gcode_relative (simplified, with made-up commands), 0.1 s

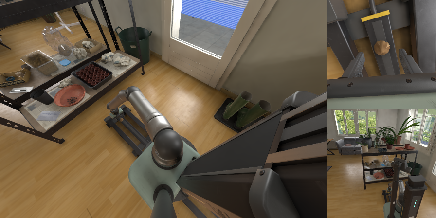R 653 7 77, 5 -1 -100, -16 -99 0, 69. Base. Camera -21 98 1063, 35 -40 -85, -75 -67 0

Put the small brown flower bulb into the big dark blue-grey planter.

G91 G1 X0.2 Y-0.2 Z-8.5 A-0.1 B0.4 C-0.1 S68.6
